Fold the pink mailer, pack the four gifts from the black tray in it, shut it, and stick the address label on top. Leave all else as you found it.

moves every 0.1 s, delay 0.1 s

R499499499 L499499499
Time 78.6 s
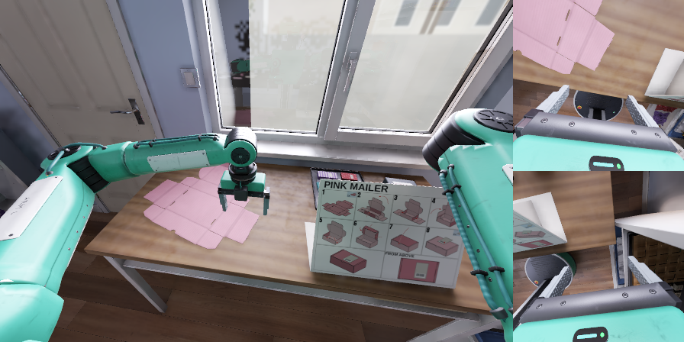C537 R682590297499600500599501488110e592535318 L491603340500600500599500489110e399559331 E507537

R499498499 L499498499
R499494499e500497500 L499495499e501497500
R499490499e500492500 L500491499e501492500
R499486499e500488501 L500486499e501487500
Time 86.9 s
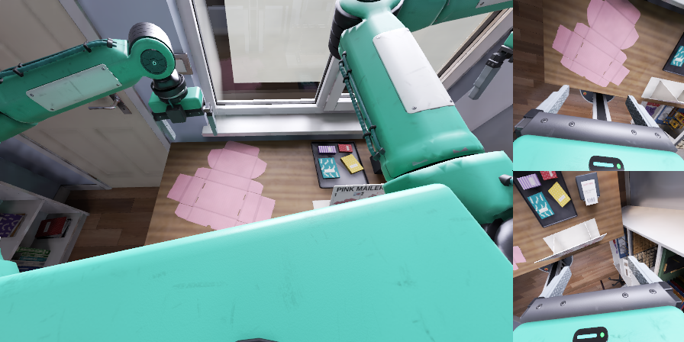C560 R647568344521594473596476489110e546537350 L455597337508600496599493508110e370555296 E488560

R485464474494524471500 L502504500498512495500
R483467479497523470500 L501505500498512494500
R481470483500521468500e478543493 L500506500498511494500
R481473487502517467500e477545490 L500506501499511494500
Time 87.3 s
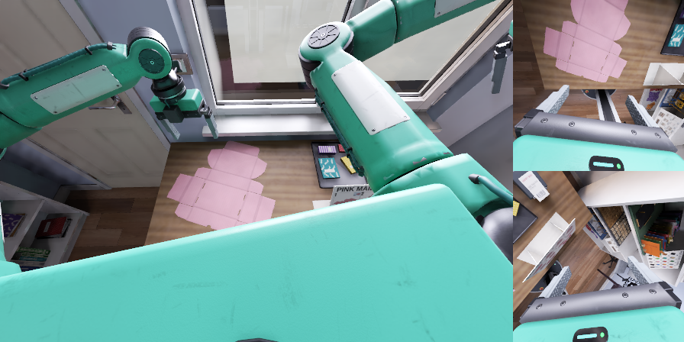C560 R641553333544577454568438462110e535553348 L456599337515598491598484491110e369559295 E488560

R482476492505513466500 L500507501499511494500
R483480496508510466500 L500508501499511494500
R485485500511506467500 L500509502499511494500
R487488505512502467500 L499510502499511494500
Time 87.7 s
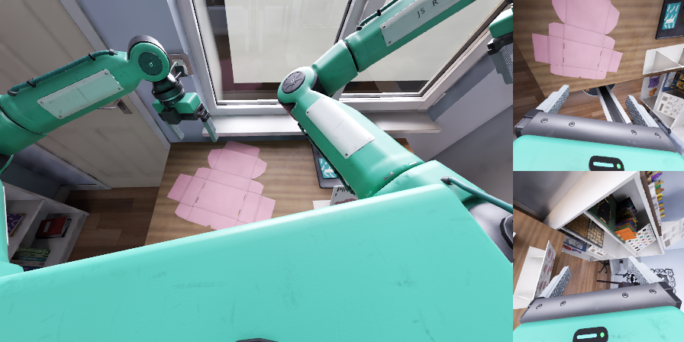C560 R633543330567553448521419445110e527573343 L456602339522597486593475475110e369563294 E488560

R489490509514498468500 L499511502500511494500
R490493513516494470500e508558476 L499512502500510494500
R490495517517490472500e513558473 L499513502500510495500
R491498522518487473500e508552470 L499515502501510495500
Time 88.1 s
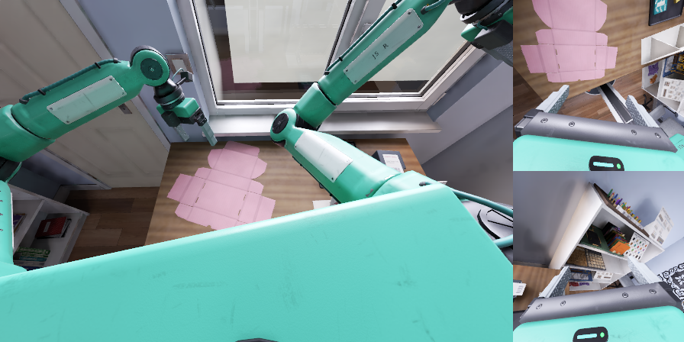C560 R628539334587526459486432428110e526595334 L456607340528594481585466460110e368568293 E488560

R491501526519483475500e502545468 L499515502501510495500
R489503529519479478500e503542466 L497516502501509495500
R486505532519476481500e504539465 L498517503501509495500
R483507534519474484500 L498519503501510495500
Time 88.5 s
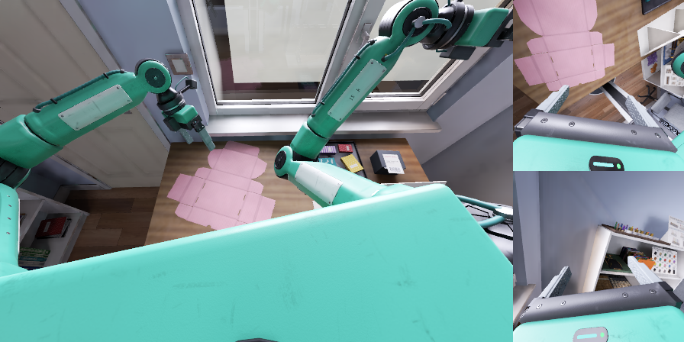C560 R623539346599499486486462409110e529616321 L454614342532592478576461448110e368573291 E488560

R480510536520472487500e521540462 L498521502502510496500
R477513536519470490500e529539460 L498521503502509496500
R474517535518468493500e521532460 L499522503503509496500
R470519534517466497500e512526460 L498523502503509496500
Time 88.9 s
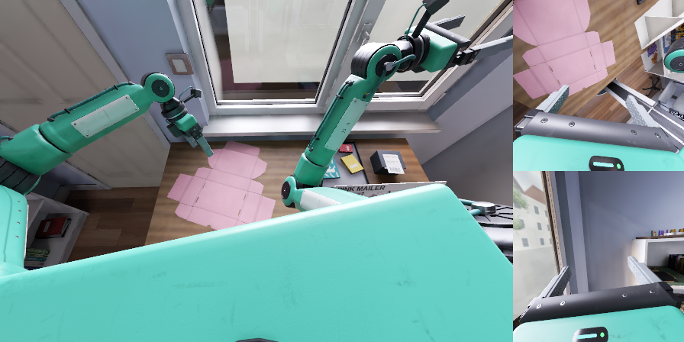C560 R614543361595478523521490403110e536632304 L453624343535590475564457436110e369578291 E488560

R466521531516466500500 L497524502503509497500
R463523529515466503500 L497525503503509497480
R462527526513466507500 L498526503504510497500
R462529523511467510500 L498526503504510497500e504508500
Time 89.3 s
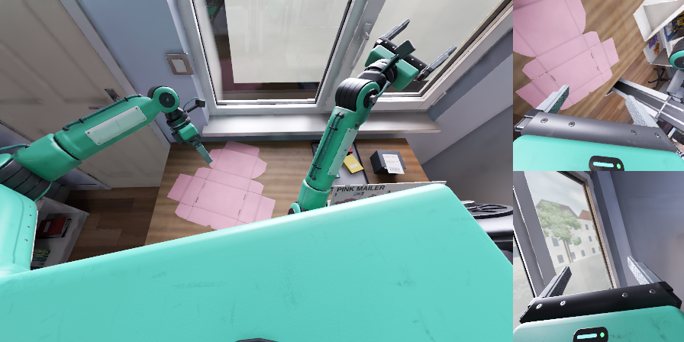C560 R599553376573467559566513426110e540642287 L452634345536589474552457426102e371583290 E488560

R461532519508468512500 L497527502504509498500
R460534517505469514460e522511469 L497527502505509498500
R460537514503471516460e524509472 L498528502506510498500
R461540513500473517460 L498529503506510498500
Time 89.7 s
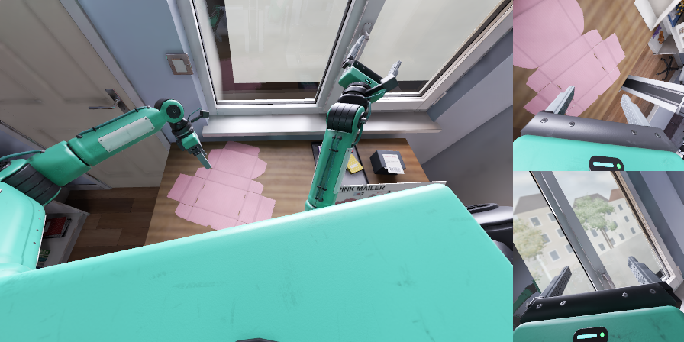C560 R581567385545468584587536467109e546648272 L450647347536590474539460417090e372587289 E488560

R460543511497474518460 L497530502506510498500
R460545510494476519460 L497529502506510498500
R460549508491478518460 L497528502506510499500
R459552506488479517471 L497528503507510499500
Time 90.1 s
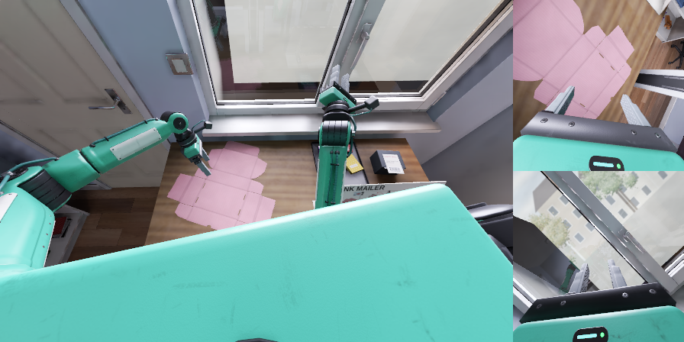C560 R564585390517480596580560498029e555650261 L449660348535591476524467409090e374593288 E488560

R458555504484481516500e527501492 L498528502508511499500
R457557502482483514500e525500497 L498528502508511499500
R456561499479484511500 L498528503508511499500
R455563495477485509500 L497527502507511500500
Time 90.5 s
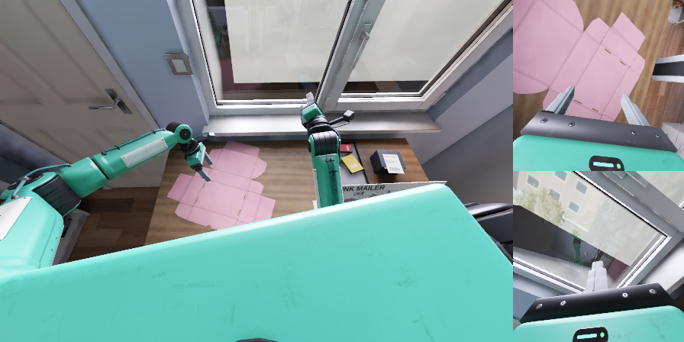C560 R545609391492502600562578504000e564651256 L448672350533593481508477403090e377598288 E488560

R455566490476485506500 L497525502508511500500
R456568485474485502500 L497525502508511500500
R458569479473486498500e514498512 L497525502508512500500e507506501
R461568474472486495500e509498514 L498522503508512500500
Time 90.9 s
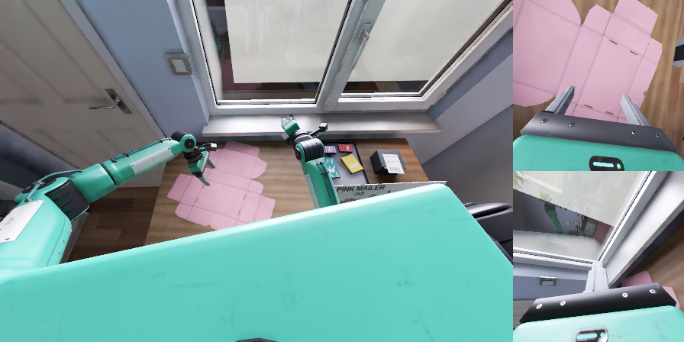C560 R525637387469534589555582487000e570650256 L446684351530594486491488401090e380602287 E488560

R467567469472486491500e505498515 L498521503508511501500
R472564464472486488500e502498517 L498519501507510501500
R481560460473486485500 L498511501505506501500
R489557457473486482500
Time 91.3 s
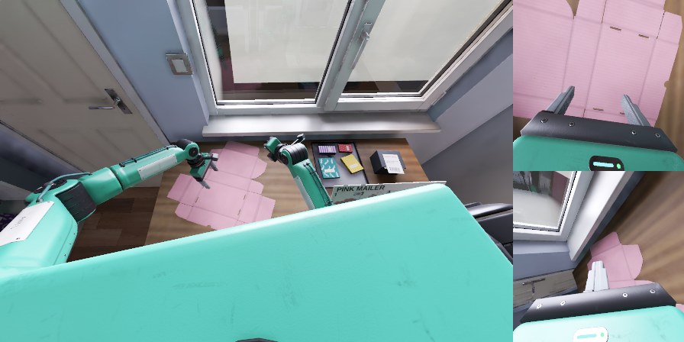C560 R510667374461570560568566468000e573650261 L445694352527596491474498403090e382604287 E488560

R498550457474487479500
R506543457475487477500
R516535459476487475500
R522526465479488475500
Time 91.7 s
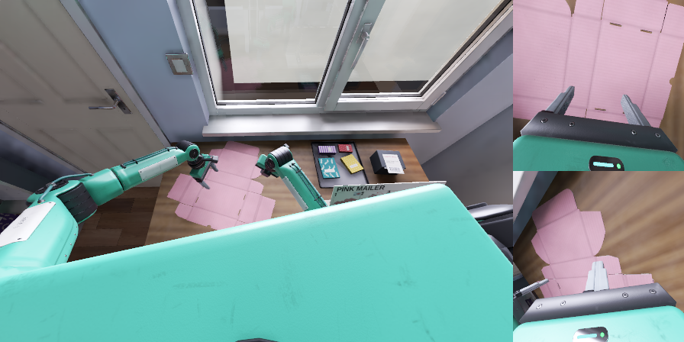C560 R508689355478595521589529465000e572649268 L445695353526596493473500404090e382605287 E488560

R516513479487493484500
hold
R502499499
R501499500500500499500
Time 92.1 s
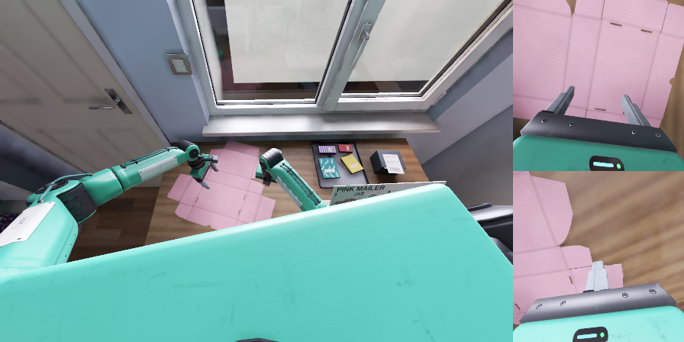C560 R514697345499600500596501473000e571648273 L445695352526596493473500404090e382605286 E488560

R501499500
hold
hold
R501498500
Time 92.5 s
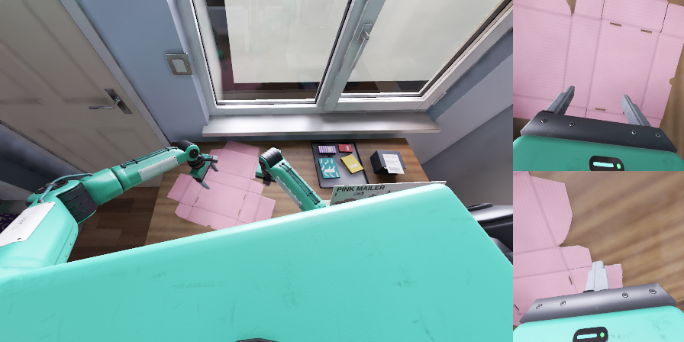C560 R514697346500600500596500473000e571648273 L445695353526596493473500404090e382605287 E488560

L501498498
hold
hold
hold
R500512498 L499514500
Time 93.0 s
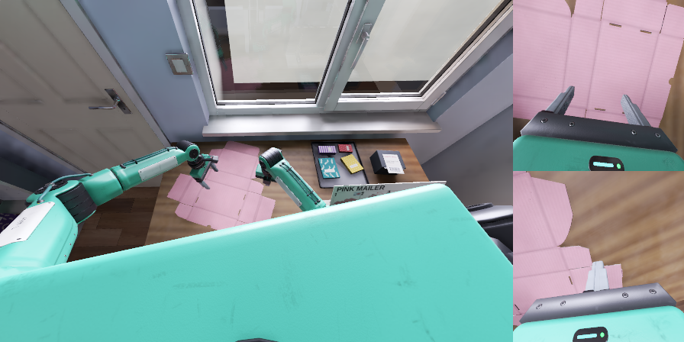C560 R514696346500600500596500473000e571648273 L445695352526596493473500404090e382605286 E488560

R500525497 L498528500
R500530496500501500500 L498532500
R500528496 L498526501
R500522496 L499520500
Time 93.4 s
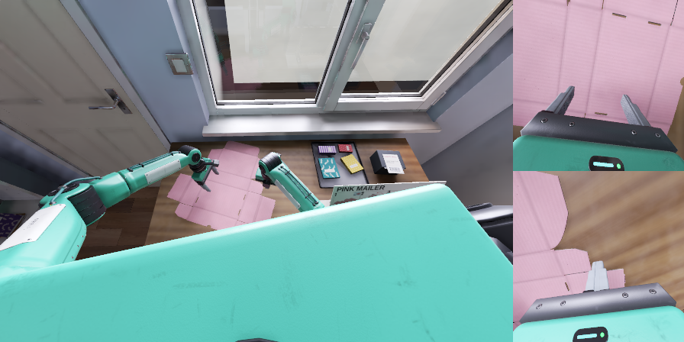C560 R514705345501600500596499472000e570648272 L444705353526596492473500404090e386609286 E488560

R500515497 L498514499
R500511498 L499511499
R500509498 L499511499
L500508499
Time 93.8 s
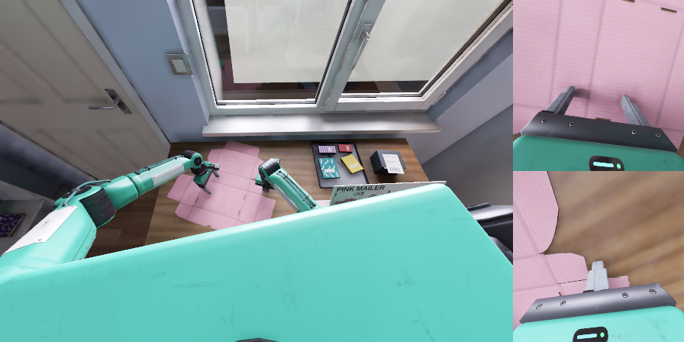C560 R514713344500600500596500472000e570649271 L443712353527596493473500404090e390613286 E488560

R500503499
hold
hold
R495501502 L500510499
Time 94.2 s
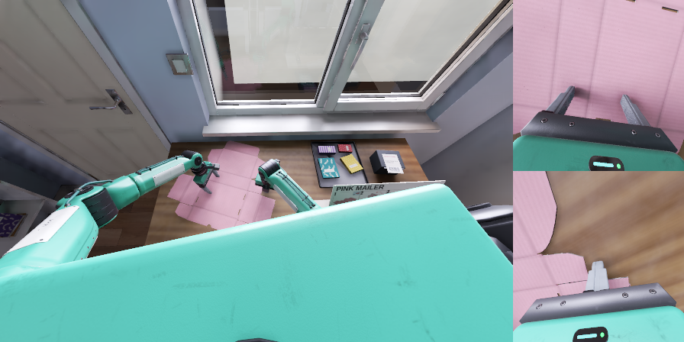C559 R513714345500600500596500472000e569649272 L443712354527596493473500404090e390613288 E488560

R490501504500499500500 L500512499
R488500505
R490500504
R495496503
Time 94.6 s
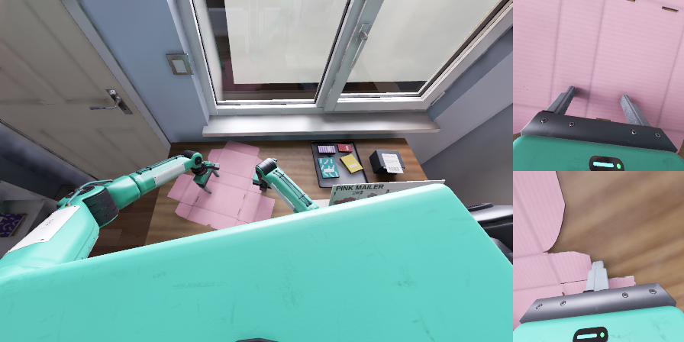C559 R510714347500600500596500473000e566649274 L443712355526596493473500404090e391613288 E488560

R497491502e503500502
R496487502501500502500e504499502
R495485502501500503500
R493483502502500506500 L500512498500500500500
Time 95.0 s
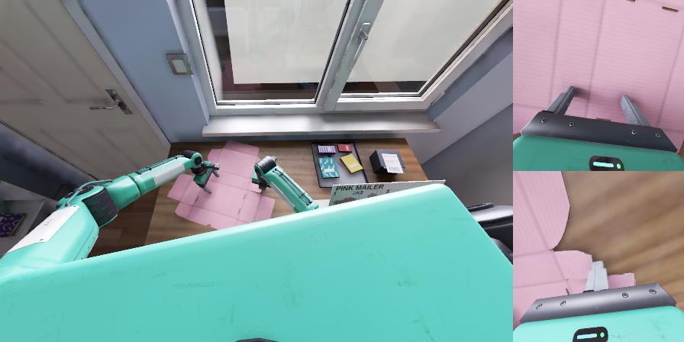C559 R509710347500600500596500472000e566649275 L443712355526596493473500404090e390613288 E488560

R490481503502500509500
R486481504503500510500
R482483505504500511500
R477487507503500510500
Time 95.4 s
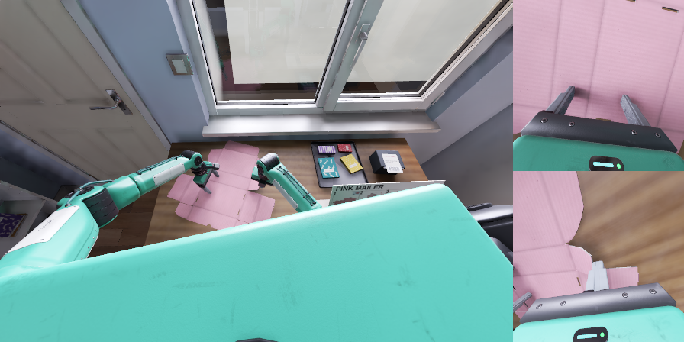C559 R505703348488599504595512473000e568649274 L442712355526596493473500404090e390613288 E488560

R472492508502500508500
R471496509
R471499509500500500500
R472504509499500496500
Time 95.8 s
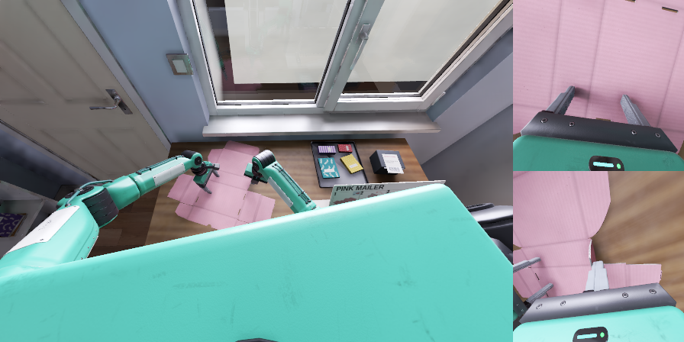C559 R494700351480598506594521473000e563649274 L443712355527596493473500404090e391613288 E488560

R474510508499500494500
R478516507498500494500
R482519505498500494500
R488520504499500494500
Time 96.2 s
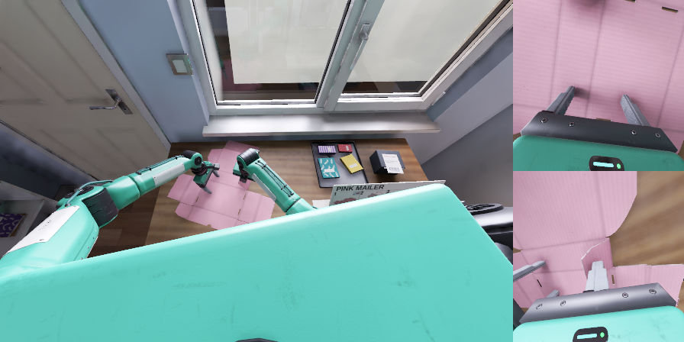C559 R484705354488599503595513472000e551647281 L443712355527596493473500404090e391613288 E488560

R493518503499500495500
R497511501
R500501500
R504485498500500502500
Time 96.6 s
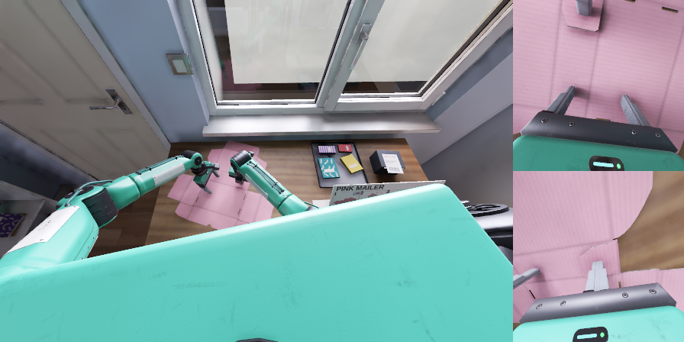C559 R481711355494600502596507472000e545644285 L443712354527596493473500404090e391613288 E488560

R508471495501499504500
R511463491501494503500
R512462485501489500500e522504495
R507466476501481499500
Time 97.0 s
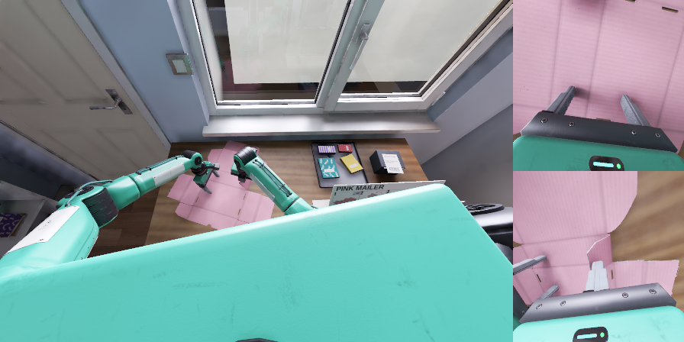C559 R484698352490599503597511478000e550646282 L443712355527596493473500404090e391613288 E488560

R498475466501474498500
R486492458501470497500
R477506453500467497500
R472514451500466497500
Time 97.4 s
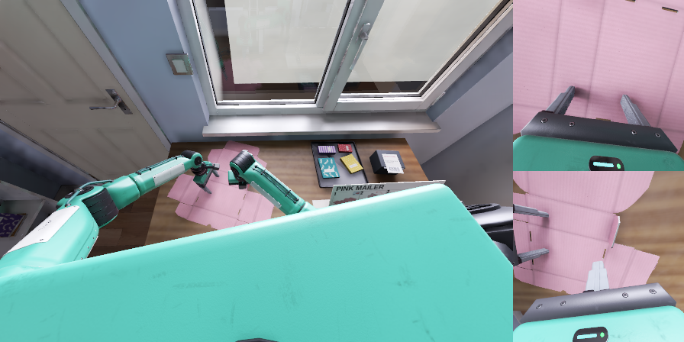C559 R481691336492600502598508517000e558647280 L443712355527596493473500404090e390613288 E488560

R471514452500466498500
R472514452500467498500
R472514453501467497500
R472514453501467497500
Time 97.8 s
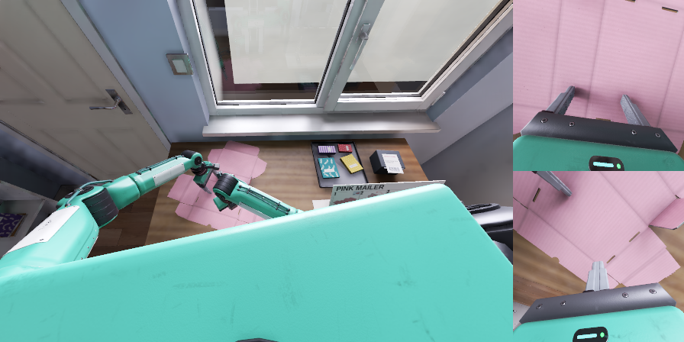C559 R469697315495600500578504563000e557648278 L443712355527596493473500404090e391613288 E488560

R473514454500467498500
R475516457500467498500
R478520463501470497500
R485526475500481499500
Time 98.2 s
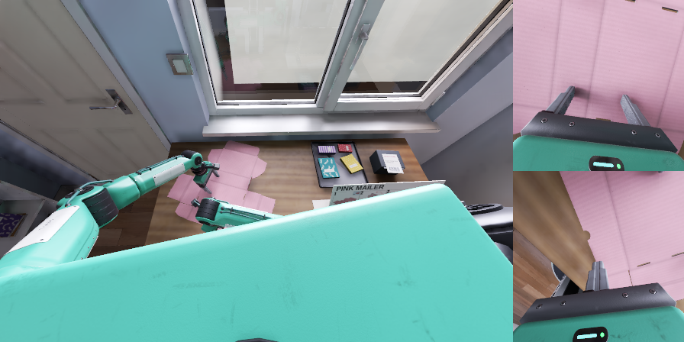C559 R458704296500600500538500592000e550647278 L443712355527596493473500404090e391613288 E488560

R493529487
R498523495
R500514499500500500500e498500501
R501506501
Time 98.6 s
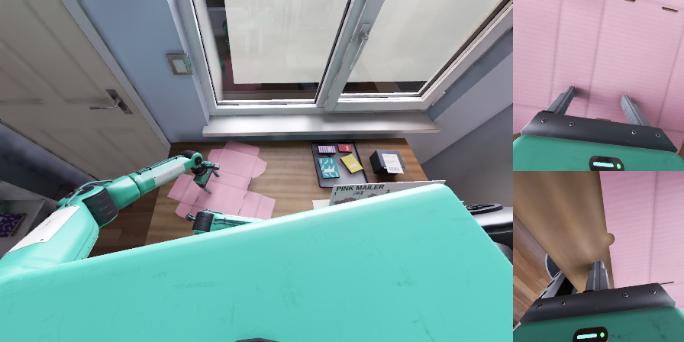C559 R454714290500600500528500596000e545647277 L443712355527596493473500404090e391613288 E488560

R501506501
hold
hold
R502504507500499500500 L500514498
R504502512 L499516497
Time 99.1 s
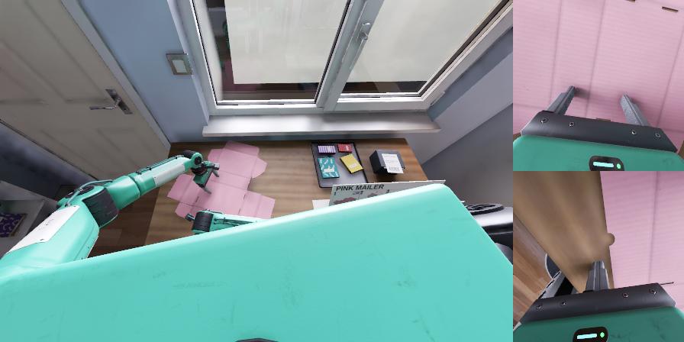C559 R454714290500600500527500596000e545647278 L443712355527596493473500404090e391613288 E488560

R505502516501499500500 L499517497
R504501514
R503497509
R501493505
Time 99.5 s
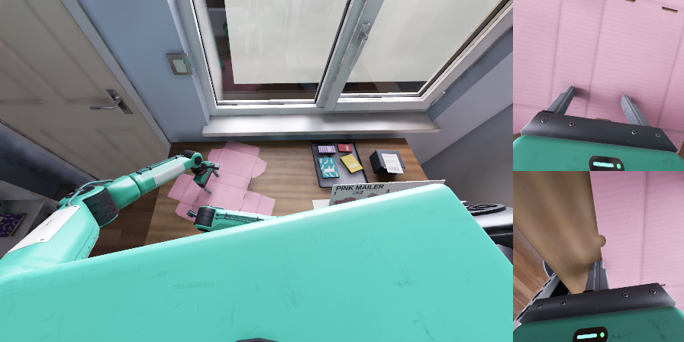C559 R455714294500600499525501597000e546646281 L443712355527596493473500404090e391613289 E488560

R501489505 L499517496
R502486506
R502483509503500499500
R503481511505500499500
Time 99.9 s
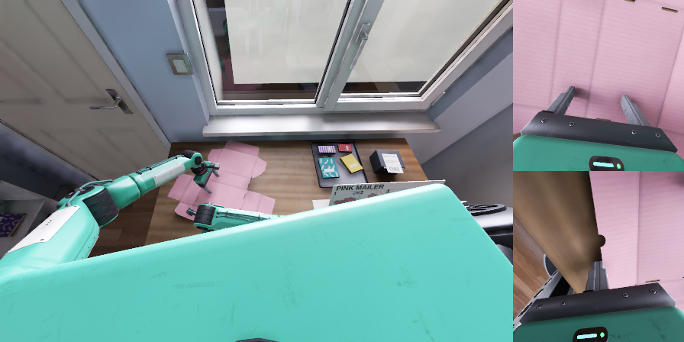C559 R456709295500600500525500597000e547646281 L443712355527596493473501404090e391613288 E488560

R503479515506501499500
R503481515507501498500
R499492500508500498500
R494506483508500498500
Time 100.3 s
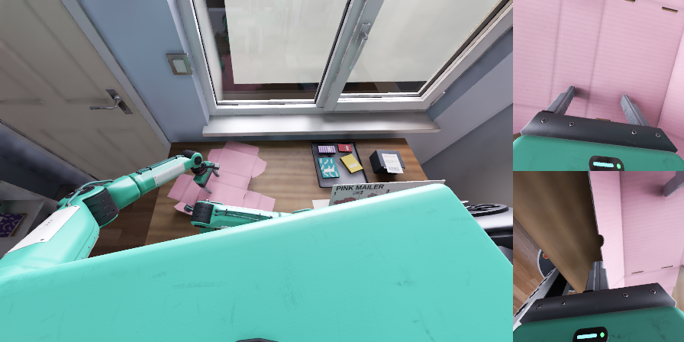C559 R457701299502600508526491596000e547646283 L443712355527596493474500404090e391613288 E488560

R494521479506500498500
R497529490505500499500
R502521506
R505504518
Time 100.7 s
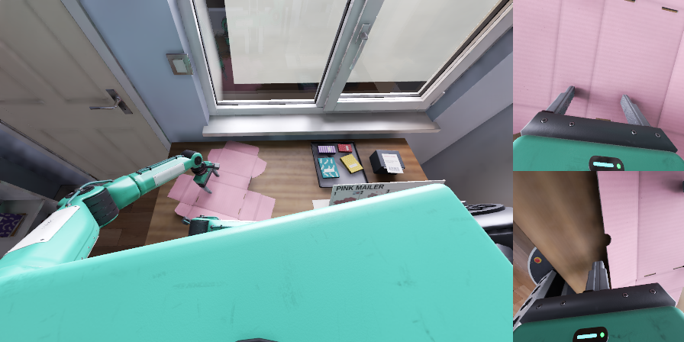C559 R455711293505599516525483595000e545647279 L443712355527596493474501404090e391613288 E488560

R505487520
R505477519e506496515
R506476524500500500500
R507480528499500500500
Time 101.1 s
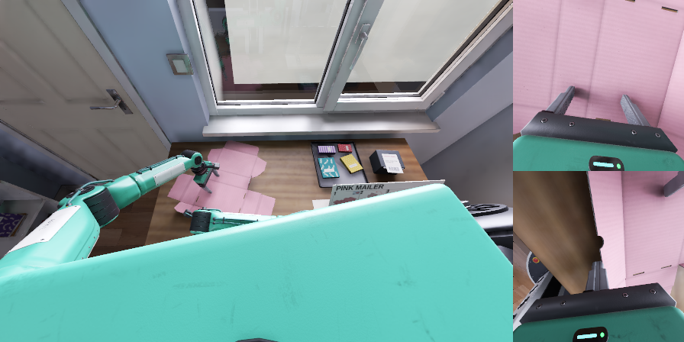C559 R457705299504599516525484595000e546646283 L443712356527596493474501403090e391613289 E488560

R508488531499500501500
R508495533499500501500
R508502531
R508506528
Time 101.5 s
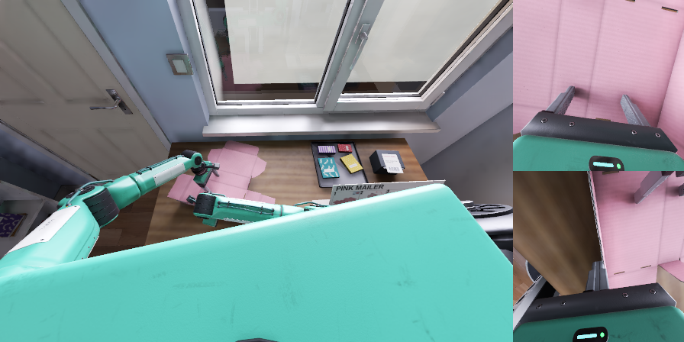C559 R460699310503599513526487596000e549644289 L443712355527596493474501403090e391613288 E488560

R507510524
R506514519
R505516515
R504516513
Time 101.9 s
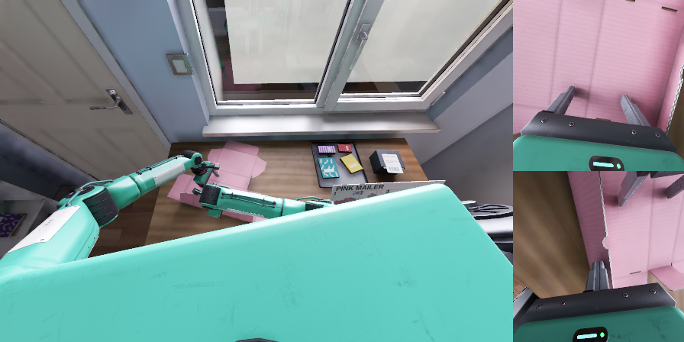C559 R462703319503599514526486596000e550643292 L443712355527596493474501403090e391613288 E488560

R504516510
R503516508
R503515506
R502511504
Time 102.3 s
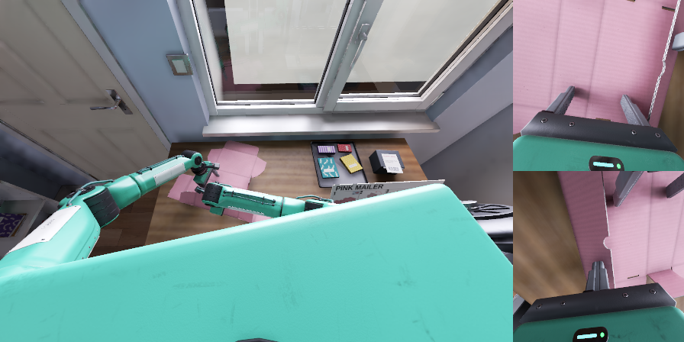C559 R462707323503599514525486596000e549642294 L442712356527596493474501403090e391613289 E488560

R500499497
R498487488
R495482478
R495485470500500500500
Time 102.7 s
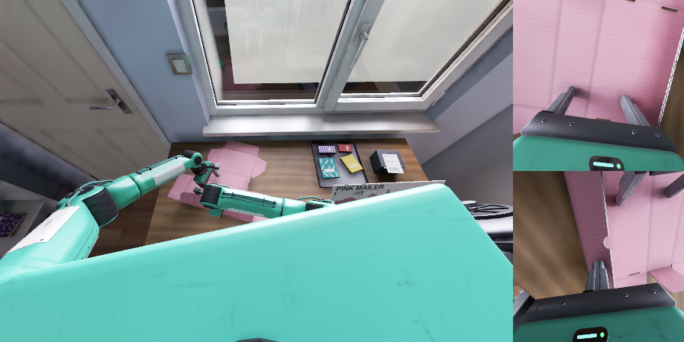C559 R462703318504599514526486596000e550643292 L443712355527596493474500403090e391613288 E488560

R504495464502500499500
R518506462505500499500e520508483
R536515466506500499500
R549520473505500498500
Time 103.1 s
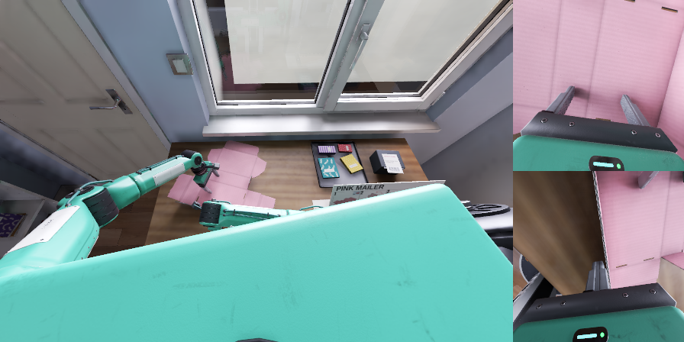C559 R467702303505598519525480595000e554645286 L443712355527596493474501403090e391613288 E488560

R551520478504500498500
R543516484503500499500
R525510491
hold
